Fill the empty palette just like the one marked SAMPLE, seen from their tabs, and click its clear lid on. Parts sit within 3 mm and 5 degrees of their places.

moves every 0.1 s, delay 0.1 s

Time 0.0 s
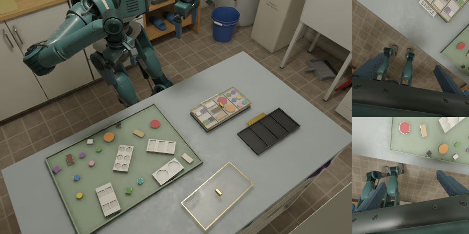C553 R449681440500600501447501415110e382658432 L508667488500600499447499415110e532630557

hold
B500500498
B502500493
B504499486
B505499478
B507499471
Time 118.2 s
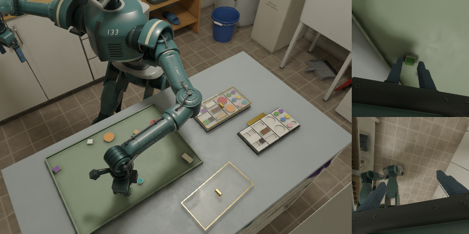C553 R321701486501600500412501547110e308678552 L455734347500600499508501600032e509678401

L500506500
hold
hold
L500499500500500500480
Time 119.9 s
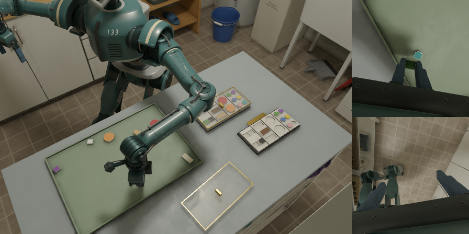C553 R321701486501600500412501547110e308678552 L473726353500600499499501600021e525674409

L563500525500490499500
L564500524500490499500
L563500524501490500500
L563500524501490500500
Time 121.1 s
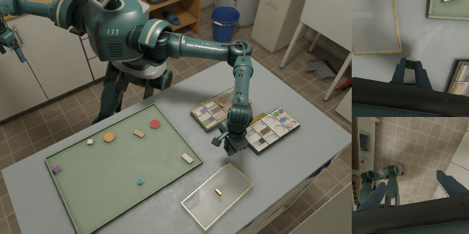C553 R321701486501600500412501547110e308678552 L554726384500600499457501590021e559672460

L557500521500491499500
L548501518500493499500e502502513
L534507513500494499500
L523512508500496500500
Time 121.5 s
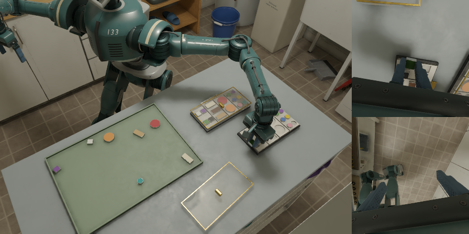C553 R321701486501600500412501547110e308678552 L573727391501600499447501585021e560672466

L512510504
hold
hold
hold
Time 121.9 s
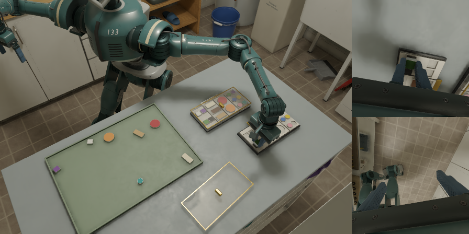C553 R321701486501600500412501547110e308678552 L578730393501600499445501584021e560673467

hold
L500504500
L500507500500499499500
L500508500
L500506500
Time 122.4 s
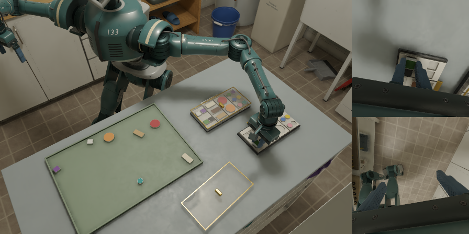C553 R321701486501600500412501547110e308678552 L578732393502600499445502583021e560673467

L500505500
L500505500
hold
hold
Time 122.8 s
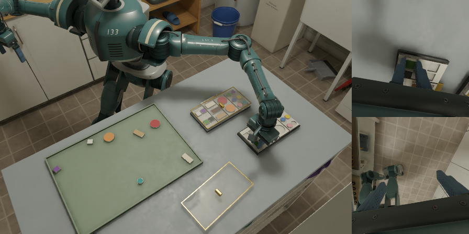C553 R321701486501600500412501547110e308678552 L578734393502600499445502583021e560673467

hold
L500501499500500500514
L500501499500500500504
L500499499
L500493501
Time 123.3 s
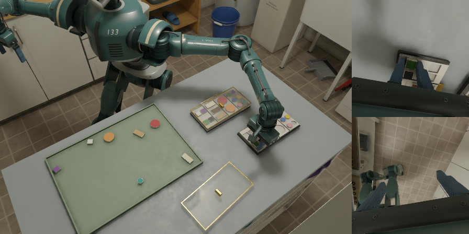C553 R321701486501600500412501547110e308678552 L578734393501600500445501583025e560673466

L499486500
L492482498
L483483494500500500507
L470489490
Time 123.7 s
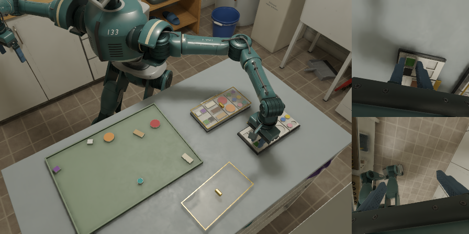C553 R321701486501600500412501547110e308678552 L576729392501600499445501583025e560672467

L457496486
L445500482
L438501479e497504477
L435500478
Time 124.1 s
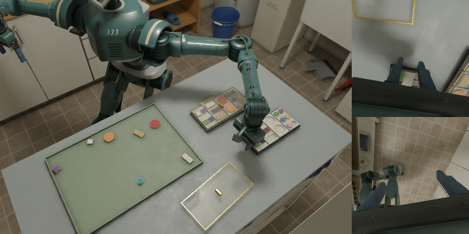C553 R321701486501600500412501547110e308678552 L556726386502600499445501583032e559672460

L435500478
L434500479
L434500479
L434500478
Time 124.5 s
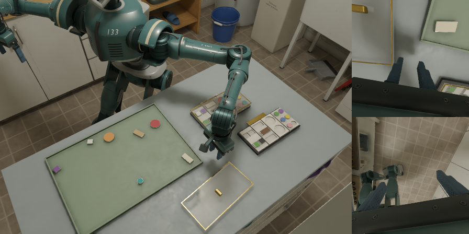C553 R321701486501600500412501547110e308678552 L531726378501600499445501583032e556673449

L435500478
L435500478
L435500478500499501500
L434500478
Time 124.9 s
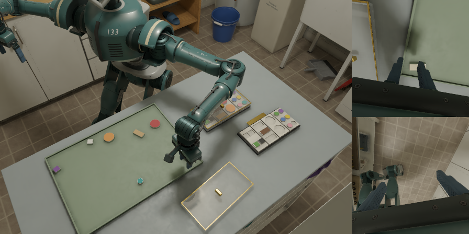C553 R321701486501600500412501547110e308678552 L499726367501600500445501583032e543675425

L436500478e461500458
L442501480e461498465
L451502483
L464508488
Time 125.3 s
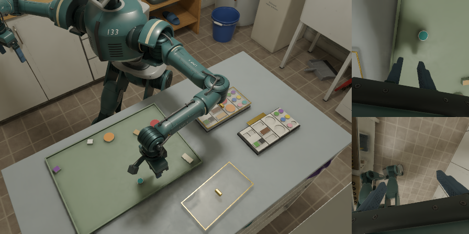C553 R321701486501600500412501547110e308678552 L476727359500600500444500583032e530675412

L476512492
L489509496
L496504499
hold
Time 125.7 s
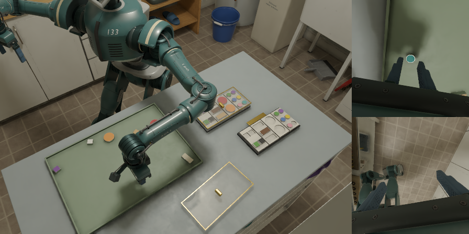C553 R321701486501600500412501547110e308678552 L465730356500600500444500583032e521676406

L500500500
L501500500499500500500
hold
L500500500
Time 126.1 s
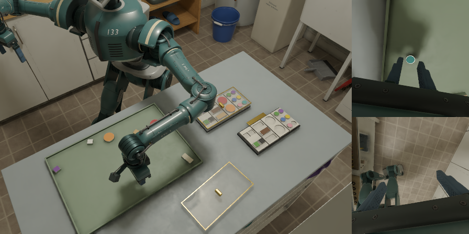C553 R321701486501600500412501547110e308678552 L465730356500600499444501583032e521676406

L500501500
L500508500
L500514500
L500515500
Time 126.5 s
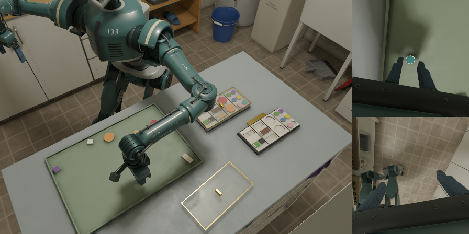C553 R321701486501600500412501547110e308678552 L465732356500600499444501583032e521677406

L500511500
L500506500
hold
hold
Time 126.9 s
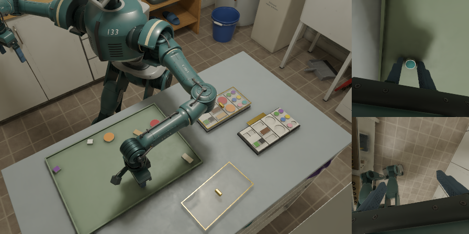C553 R321701486501600500412501547110e308678552 L465737356500600499444501583032e521678406

L500500500500500500480
hold
hold
hold
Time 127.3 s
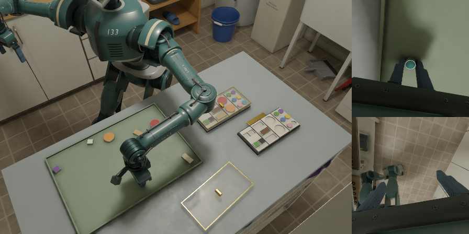C553 R321701486501600500412501547110e308678552 L465737356500600499444501583022e521678406

hold
hold
L500493500
L501485501
L507478503
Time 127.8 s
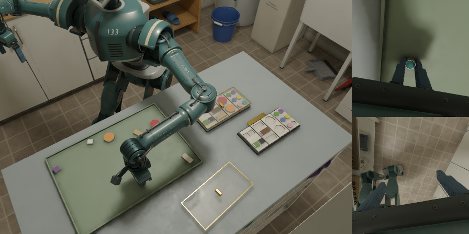C553 R321701486501600500412501547110e308678552 L465735356500600499444501583021e522677407

L516476506
L529483512
L541493517501500500500
L551499521
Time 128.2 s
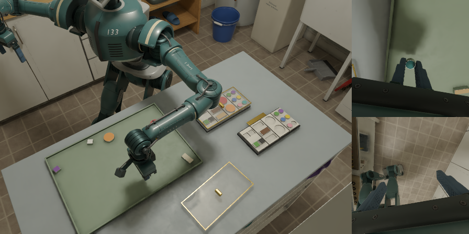C553 R321701486501600500412501547110e308678552 L474727359500600498444501583021e531675413

L558500524
L561500526
L561500526
L561500525
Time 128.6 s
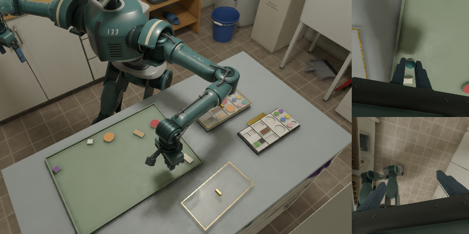C553 R321701486501600500412501547110e308678552 L495727368500600499444501583021e544674426

L561500525
L561500525e521499546
L561500525e517501545
L560500525e512500542
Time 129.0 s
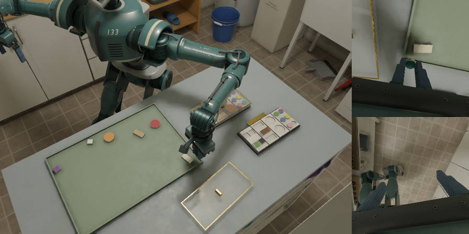C553 R321701486501600500412501547110e308678552 L525727380500600499444501583021e557673452

L561500525e509498540
L561501525e506499537
L561500525e504499533
L561500525e502499528
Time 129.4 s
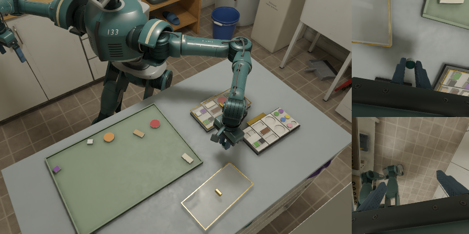C553 R321701486501600500412501547110e308678552 L551727391500600499444501583021e560672468

L561500525e501499523
L561500525e500499519
L561499525e500498512
L561500524e500500506
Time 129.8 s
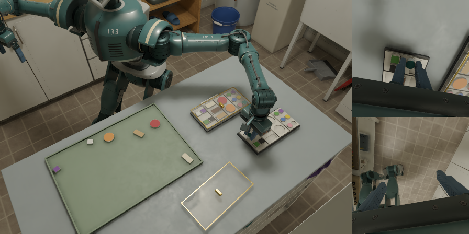C553 R321701486501600500412501547110e308678552 L577727402500600500444501583021e560672476

L561500524
L561500524
L561500524
L554500521
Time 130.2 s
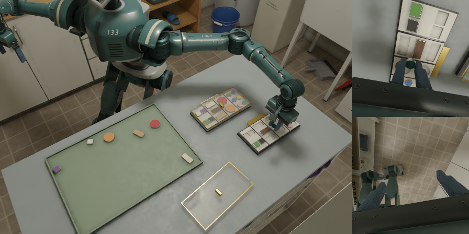C553 R321701486501600500412501547110e308678552 L603726412500600500444501583021e560672474

L546501517
L534506512
L523512508
L511510503
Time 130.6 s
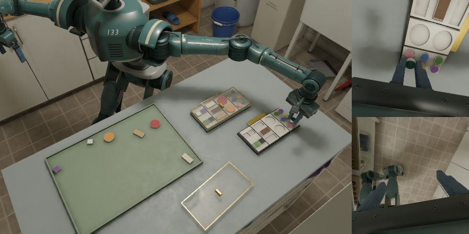C553 R321701486501600500412501547110e308678552 L620727419501600500444500583021e560673466

hold
hold
L500499499
hold
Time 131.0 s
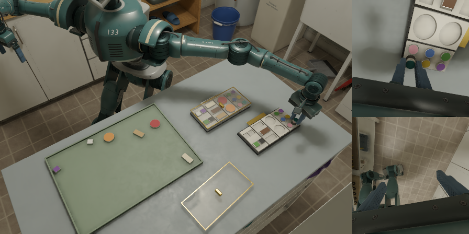C553 R321701486501600500412501547110e308678552 L622730420501600500444501583021e559674463

hold
L500504499500501500500
L500508499
L500509499
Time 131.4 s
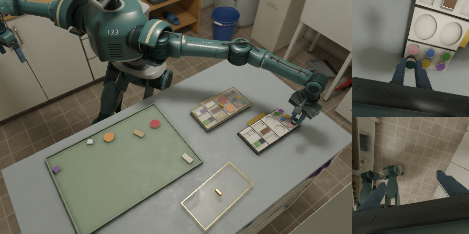C553 R321701486501600500412501547110e308678552 L623731420501600500445501583021e559675462

L500507500
L500505500
L500505500
hold
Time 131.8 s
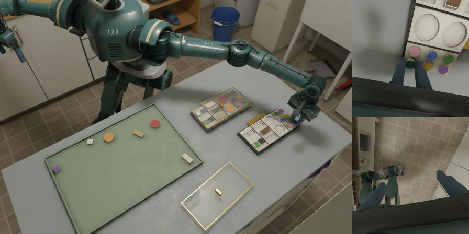C553 R321701486501600500412501547110e308678552 L623733420502600500445501583021e559676462

hold
L500500500
L500496500
L500492500
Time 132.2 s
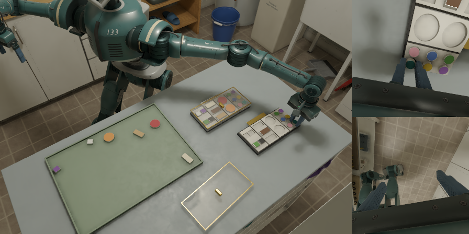C553 R321701486501600500412501547110e308678552 L623733420502600500445501583021e559675462

L499490501
L500494501
hold
L500500499
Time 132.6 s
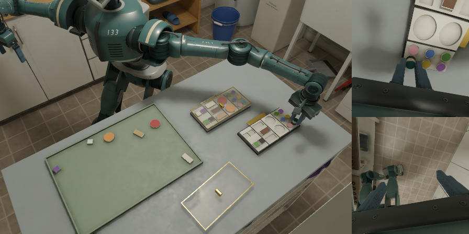C553 R321701486501600500412501547110e308678552 L623730420501600500445501583021e559674462

hold
hold
hold
L500504500
L500508501
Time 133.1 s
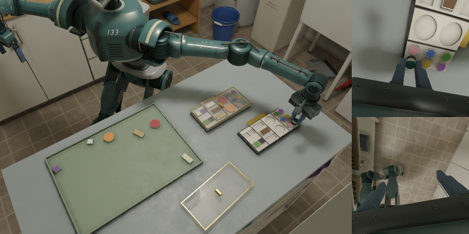C553 R321701486501600500412501547110e308678552 L622730420501600500445501583021e559674462

L500508501
L500506500
L500505500
L500505500
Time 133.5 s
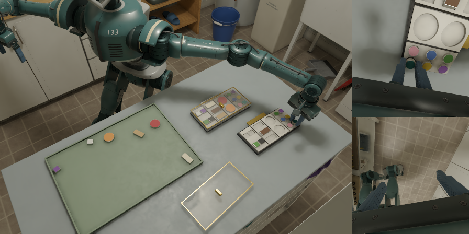C553 R321701486501600500412501547110e308678552 L622733420501600500445501583021e559676462

hold
hold
hold
L501501499500500500514
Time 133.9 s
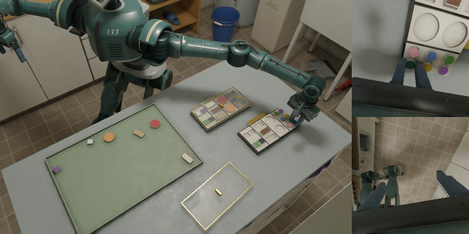C553 R321701486501600500412501547110e308678552 L622734420501600500445501583021e559676462

L501501499500500500504
L500501500
hold
hold
